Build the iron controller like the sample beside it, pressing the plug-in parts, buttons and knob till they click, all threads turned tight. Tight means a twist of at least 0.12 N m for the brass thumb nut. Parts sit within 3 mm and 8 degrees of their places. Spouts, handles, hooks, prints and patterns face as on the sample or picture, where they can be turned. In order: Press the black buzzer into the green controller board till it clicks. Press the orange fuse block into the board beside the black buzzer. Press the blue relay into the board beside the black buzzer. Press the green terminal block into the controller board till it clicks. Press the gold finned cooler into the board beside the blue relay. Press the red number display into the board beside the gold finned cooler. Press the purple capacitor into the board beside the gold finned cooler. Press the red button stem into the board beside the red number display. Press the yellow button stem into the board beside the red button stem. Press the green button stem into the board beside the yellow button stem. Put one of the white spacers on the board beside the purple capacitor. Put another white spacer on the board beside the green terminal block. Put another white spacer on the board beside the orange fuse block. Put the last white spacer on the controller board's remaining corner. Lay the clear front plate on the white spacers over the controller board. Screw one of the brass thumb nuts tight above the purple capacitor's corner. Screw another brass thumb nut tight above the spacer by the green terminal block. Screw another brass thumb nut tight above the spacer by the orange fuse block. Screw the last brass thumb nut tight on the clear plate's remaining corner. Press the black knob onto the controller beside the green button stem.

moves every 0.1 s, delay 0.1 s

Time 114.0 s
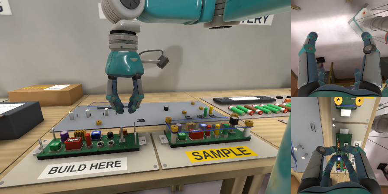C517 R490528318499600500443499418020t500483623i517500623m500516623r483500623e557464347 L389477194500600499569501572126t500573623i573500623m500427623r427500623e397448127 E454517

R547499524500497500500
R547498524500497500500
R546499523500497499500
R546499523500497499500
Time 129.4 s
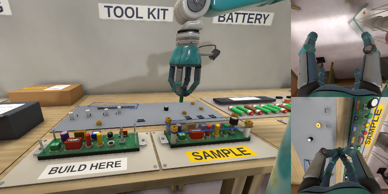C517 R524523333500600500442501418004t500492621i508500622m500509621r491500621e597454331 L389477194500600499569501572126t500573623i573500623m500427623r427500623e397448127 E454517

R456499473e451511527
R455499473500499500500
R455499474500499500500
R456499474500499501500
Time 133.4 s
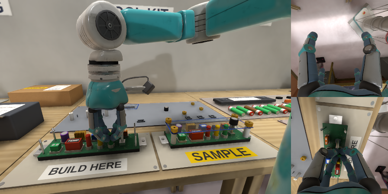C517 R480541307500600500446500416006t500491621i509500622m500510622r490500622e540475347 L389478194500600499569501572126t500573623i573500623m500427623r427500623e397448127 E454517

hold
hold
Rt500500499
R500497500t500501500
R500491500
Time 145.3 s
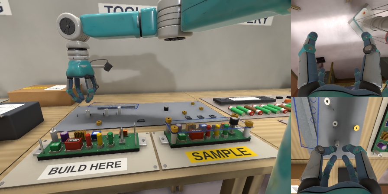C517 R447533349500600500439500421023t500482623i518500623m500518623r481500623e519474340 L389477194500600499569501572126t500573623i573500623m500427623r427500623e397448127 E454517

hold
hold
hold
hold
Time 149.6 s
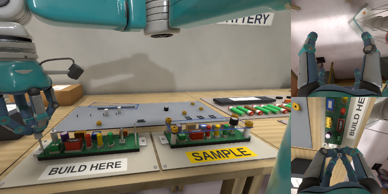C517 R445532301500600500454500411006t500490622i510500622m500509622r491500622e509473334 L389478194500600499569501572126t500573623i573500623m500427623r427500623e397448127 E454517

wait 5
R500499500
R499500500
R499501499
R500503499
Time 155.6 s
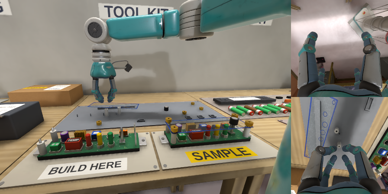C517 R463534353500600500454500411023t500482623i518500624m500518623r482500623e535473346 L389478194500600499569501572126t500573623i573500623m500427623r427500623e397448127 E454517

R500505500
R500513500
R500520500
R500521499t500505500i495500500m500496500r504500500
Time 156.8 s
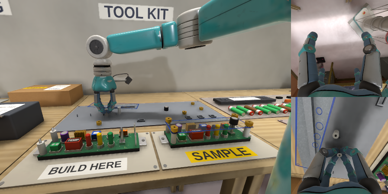C517 R463545353500600500454500411008t500490623i510500622m500511622r489500622e534479345 L389478194500600499569501572126t500573623i573500623m500427623r427500623e397448127 E454517

hold
Ri479500486m500479486
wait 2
R501492500
R501484499
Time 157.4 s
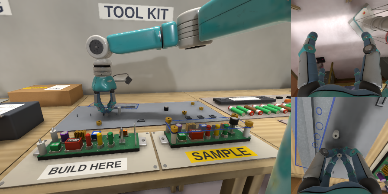C517 R463545353500600500454500411006t500491622i509500622m500510622r489500621e534479345 L389478194500600499569501572126t500573623i573500623m500427623r427500623e397448127 E454517

R505476494e505486502
R511473488e511482503 Le500500500
R519476478500498499500
R526483469500497500500
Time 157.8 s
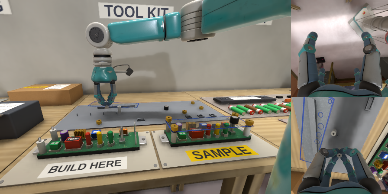C517 R465536351500600500454500411006t500491622i509500622m500510622r489500621e537473346 L389477194500600499570501572126t500573623i573500623m500427623r427500623e397448127 E454517

R531492465500497500500
R531496464500497500500
R531498464500497500500
R531499464500497499500
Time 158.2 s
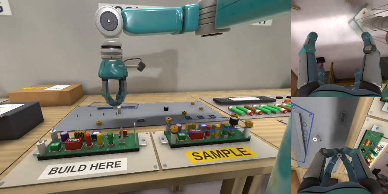C517 R477532336500600500458500409006t500491622i509500622m500510622r489500621e549470347 L389478194500600499569501572126t500573623i573500623m500427623r427500623e397448127 E454517

R528499467r519500488e518494500
R523499472499499500500e513495499
R517499480499499500500e509497499
R512500487e505497499
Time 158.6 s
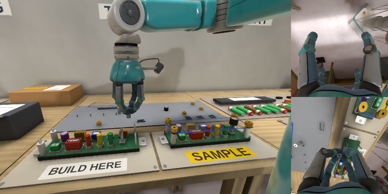C517 R489532322500600500461500408006t500491622i509500622m500510622r489500621e557468347 L389478194500600499569501572126t500573623i573500623m500427623r427500623e397448127 E454517

R506499494e501499499
hold
hold
hold
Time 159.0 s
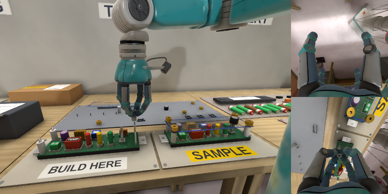C517 R492531319500600500461500408006t500491622i509500622m500510622r489500621e558467347 L389477194500600499569501572126t500573623i573500623m500427623r427500623e397448127 E454517

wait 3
R501499499
R501500499
R501501499
R501502500
R500503500
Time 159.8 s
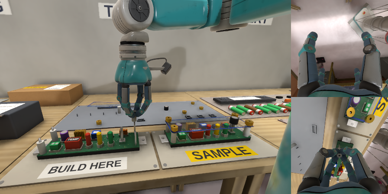C517 R492532319500600500461500408006t500491622i509500622m500510622r489500621e558467347 L389477194500600499569501572126t500573623i573500623m500427623r427500623e397448127 E454517

R500504500
R500504499
R500504499
R500505500
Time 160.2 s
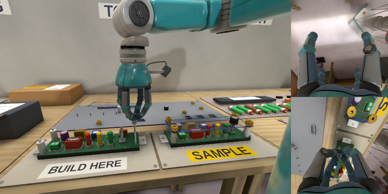C517 R492534319500600500461500408006t500491622i509500622m500510622r489500621e558468347 L389477194500600499569501572126t500573623i573500623m500427623r427500623e397448127 E454517

R501505500
R501504500t500515490r518500489
R500504499
R500504499
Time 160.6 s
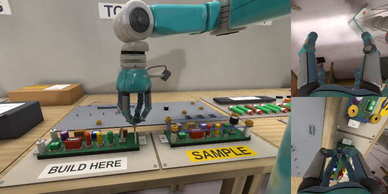C517 R492537319500600500461500408006t500491622i509500622m500510622r489500621e558469347 L389477194500600499569501572126t500573623i573500623m500427623r427500623e397448127 E454517

R500504500
R500504500
R500504499
R500504499
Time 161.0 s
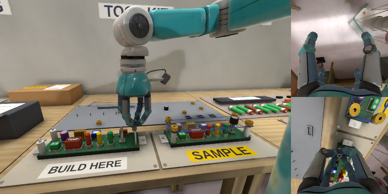C517 R492539319500600500461500408006t500491622i509500622m500510622r489500621e558471347 L389477194500600499569501572126t500573623i573500623m500427623r427500623e397448127 E454517

R500504500
R500504500
R500504499
R500503499
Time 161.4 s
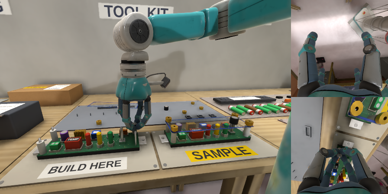C517 R492541319500600500461500408006t500491622i509500622m500510622r489500621e557472348 L389477194500600499569501572126t500573623i573500623m500427623r427500623e397448127 E454517

hold
hold
R500499500
hold
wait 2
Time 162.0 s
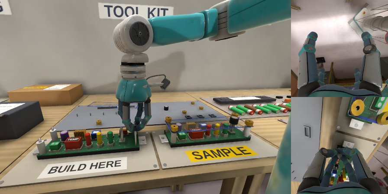C517 R492542319500600500461500408006t500491622i509500622m500510622r489500621e557472348 L389477194500600499569501572126t500573623i573500623m500427623r427500623e397448127 E454517

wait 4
Rt500511494i485500491m499484491r513500494
Rt500503499i495500498m500495498r504500499
Rt500499500i501500500m500501500r499500500
Rt500498500i502500500m500502500r498500500
Rt500497499i503500499m500503499r497500499
Rt500497499i503500499m500503499r497500499
Rm500503500r497500500
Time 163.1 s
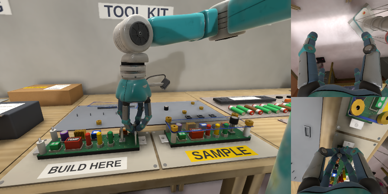C517 R492542319500600500461500408011t500488622i511500622m500512622r487500622e557472348 L389477194500600499569501572126t500573623i573500623m500427623r427500623e397448127 E454517

Rt500498500i503500500r499500500
R501497499t500497501i503500501m500502501r499500501
R501490499i503500501m500502501r498500501
R499482502501499500500i503500501m500502501
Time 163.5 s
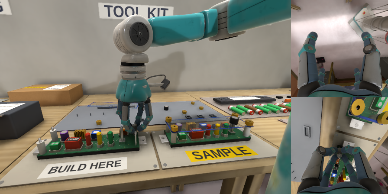C517 R492542319500600500461500408016t500485622i514500622m500515622r485500622e557472348 L389477194500600499569501572126t500573623i573500623m500427623r427500623e397448127 E454517

R494475512500494500500t500498501i502500501r498500501
R488474524500488500500t500498501i503500501m500502501r498500501
R483482537500481500500m500502500
R479492546500476500500
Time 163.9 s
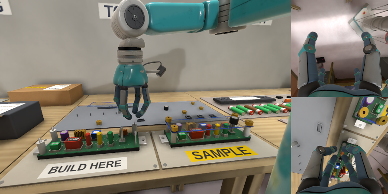C517 R489533324500600500470500405021t500483623i517500623m500517623r483500623e558468347 L389477194500600499569501572126t500573623i573500623m500427623r427500623e397448127 E454517

R478497549500474500500t500499500m500501500r499500500
R478498548500475500500
R480499545501479500500
R482500539501484501500e482503500
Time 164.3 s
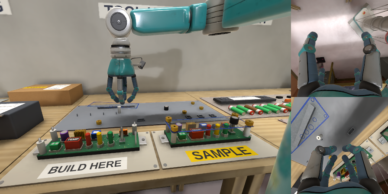C517 R480531345501600499506499400023t500482623i519500623m500518623r482500623e552470347 L389477194500600499569501572126t500573623i573500623m500427623r427500623e397448127 E454517

R487503527501491501500e487502499
R493504516
R498503507
R500500501500500500500
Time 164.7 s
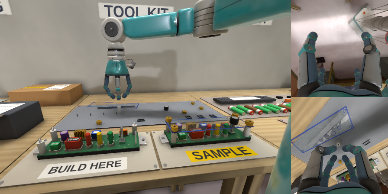C517 R474533358500600500521500402024t500481623i519500623m500518623r482500623e546471347 L389477194500600499569501572126t500573623i573500623m500427623r427500623e397448127 E454517

R501499499
hold
hold
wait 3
R500506500
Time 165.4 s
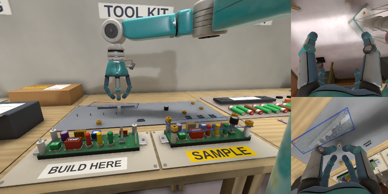C517 R474533358500600500521500402024t500481623i519500623m500518623r482500623e545471347 L389477194500600499569501572126t500573623i573500623m500427623r427500623e397448127 E454517

R500513500
R500519500
R500521500t500505500i496500500m500496500r504500500
R501517500i495500500m500495500r505500500
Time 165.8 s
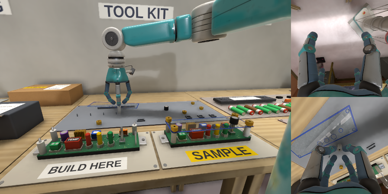C517 R474540358500600500521500402024t500481623i519500623m500518623r482500623e545474347 L389477194500600499569501572126t500573623i573500623m500427623r427500623e397448127 E454517

R501510500t500506500i495500500m500495500
R501504500t500506500i494500500m500495500r505500500
Rt500502499i498500499m500498499r502500499
R500499499t500505497i492500496m500492496r508500496
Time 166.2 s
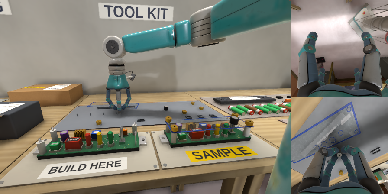C517 R474544359500600500521500402011t500488623i513500624m500513623r487500623e545477347 L389477194500600499569501572126t500573623i573500623m500427623r427500623e397448127 E454517

Rt500511494i483500491m500483491r517500491
Rt500512494i483500491m500482491r517500491
Rm500484491
hold
